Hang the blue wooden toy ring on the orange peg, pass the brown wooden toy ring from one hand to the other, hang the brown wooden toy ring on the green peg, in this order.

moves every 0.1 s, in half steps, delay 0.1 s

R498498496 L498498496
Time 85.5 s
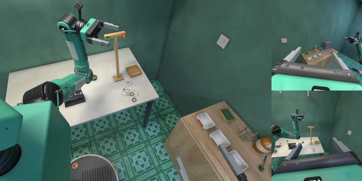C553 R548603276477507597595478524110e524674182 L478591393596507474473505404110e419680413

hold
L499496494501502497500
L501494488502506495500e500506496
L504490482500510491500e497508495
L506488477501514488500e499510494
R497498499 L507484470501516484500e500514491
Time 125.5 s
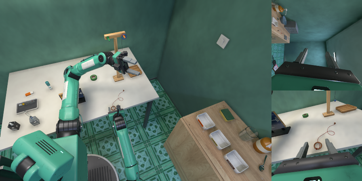C553 R465746395469544584594501535061e507751264 L506623378579478443475403503065e392693428

R492538515e502490508
R495530507e504490504
R496516502e504492500
R499504498e503494501
hold
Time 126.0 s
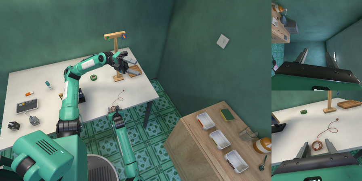C553 R464754398469544584594499534061e509749265 L506623378579478443475403503065e392693428

R499498498500500500460
R499498498500500500460
R499498498500500500460
R498498496500500500490
R498494496500500500490
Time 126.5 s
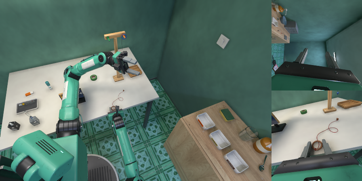C553 R464755398469544584594500534039e509749265 L506623378579478443475403503065e392693428

R501474493500500500490
R504450489
R503436485
R503434485
R502458490
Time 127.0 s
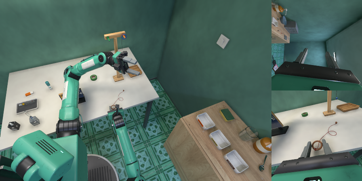C553 R464744396469544584594500534039e512744265 L506623378579478443475403503065e392693428

R500484496
hold
hold
R498498496
hold
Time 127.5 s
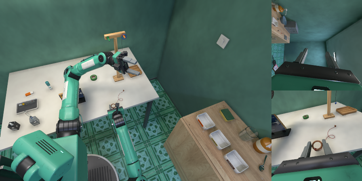C553 R465741395469544584594500534039e512743265 L506623378579478443475403503065e392693428

hold
hold
hold
hold
hold
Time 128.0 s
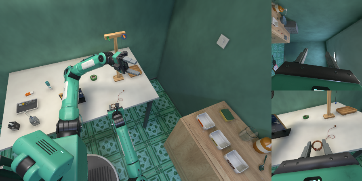C553 R465741395469544584594500534039e512743265 L506623378579478443475403503065e392693428

hold
hold
hold
hold
hold
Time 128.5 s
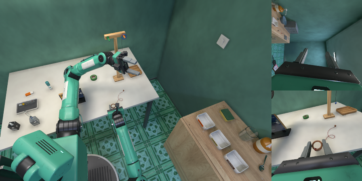C553 R465741395469544584594500534039e512743265 L506623378579478443475403503065e392693428

hold
hold
hold
hold
hold
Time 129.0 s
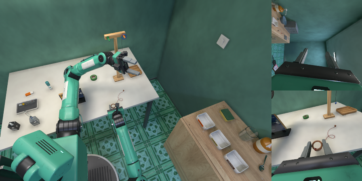C553 R465741395469544584594500534039e512743265 L506623378579478443475403503065e392693428

hold
R502470495508500503500
R507440487518500504500
R513416482523500506500
R518404478529502508500
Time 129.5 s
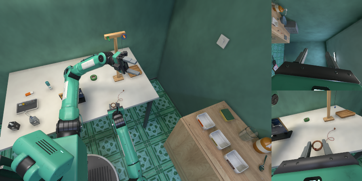C553 R466733394469537588594499534039e514743263 L506623378579478443475403503065e392693428

R522396473531502509500
R527394469534502510500
R528394468534500510500
R532398466537500511500
R536400464537500511500e511504478
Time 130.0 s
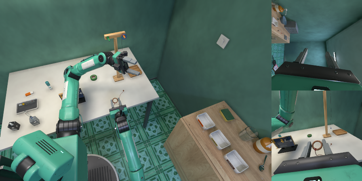C553 R473706387468508594594497533039e516746256 L506623378579478443475403503065e392693428

R536402464535500511500e513500478
R536402461535500511500e516494478
R538404460535500511500e517492480
R542404459536500513500
R544406458536498513500
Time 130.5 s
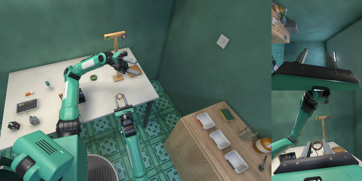C553 R484680377469474591595496531039e520745251 L506623378579478443475403503065e392693428

R541412461532498511500e551430463
R538420465528500511500e572374448
R539420462528500511500e567360446
R544412458530500511500e543390460
R545408457531498513500e520434478
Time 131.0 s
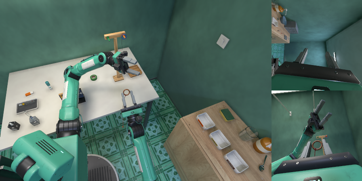C553 R495658367472447580595497531039e535719239 L506623378579478443475403503065e392693428

R549408459530498514500e508462494
R551408463529498512500e504468503
R550406466526498511500
R545408477524500512500
R539410493522500511500
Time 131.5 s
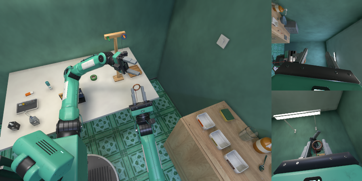C553 R509633358478425563595500532039e536709239 L506623378579478443475403503065e392693428

R523426515519500511500
R501450533515500508500
R489476535510500506500
R493490517504500504500
hold
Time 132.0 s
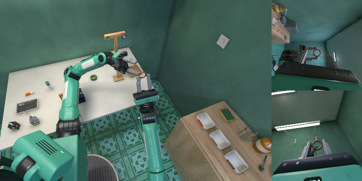C553 R512620364484416552594502533039e531704251 L506623378579477443475403503065e392693428

hold
hold
hold
hold
hold
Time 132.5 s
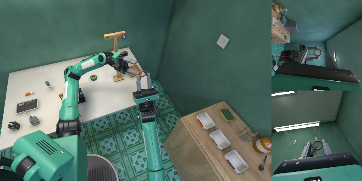C553 R512620364484416552594503533039e531704251 L506623378579478443475403503065e392693428

R496498497
hold
hold
hold
hold
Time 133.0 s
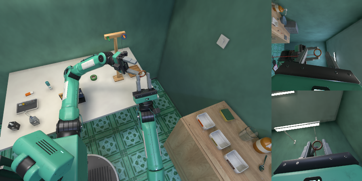C553 R512620364484416552594503533039e531704252 L506623378579478443475403503065e392693428

hold
R498498496
hold
hold
hold
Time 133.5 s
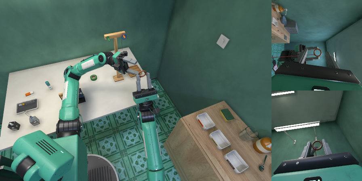C553 R512620364484416552594503533039e531704251 L506623378579478443475403503065e392693428

hold
hold
hold
hold
hold
